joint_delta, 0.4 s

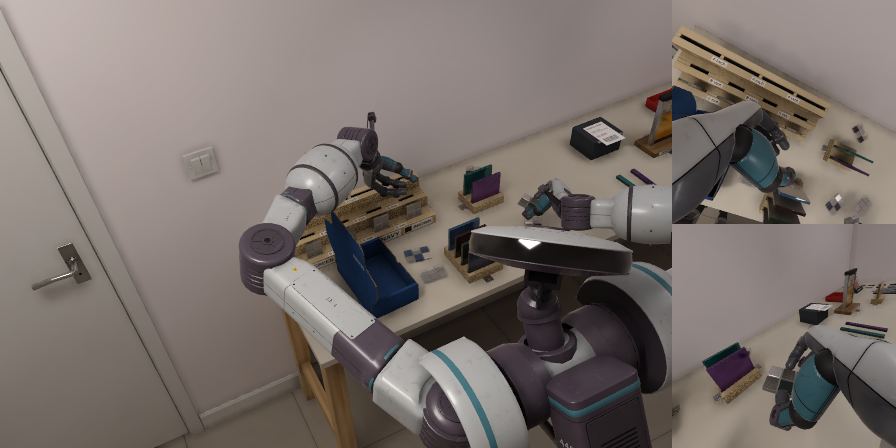R joints 78 85 -65 129 19 -64 139, 682 -433 104, 61 28 -74, 48 -87 7, 25, tips 24 27 134, 25 88 136, 9 55 79. L joints 130 25 -99 81 110 -63 108, 824 -100 232, -25 -79 -56, -54 -37 76, 32, tips 22 -32 153, 30 -85 155, 5 -84 155. Torso joints 419. Base. Camera -408 534 1361, 70 -23 -67, -41 -91 -11

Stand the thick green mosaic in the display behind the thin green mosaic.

R537440488491455582460485t500505498i501493497m500500500 L478501511513519529564501t500500500 B500500500
